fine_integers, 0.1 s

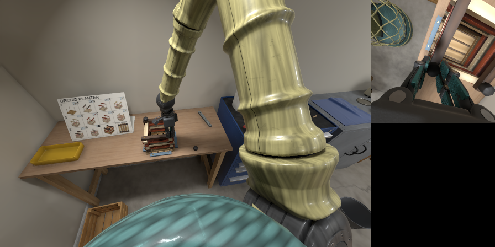R 618 -186 179, 1 0 -100, 98 -22 1, 27. Base. Head -27 46. Camera 122 -37 781, 62 -32 -72, -45 -89 0
61751,-18582,17879,24463,19647,59,2664,0,0,0,-4719,8033

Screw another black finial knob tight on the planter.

61770,-18608,17855,23345,20945,1,49,-19,4,0,-4714,8031
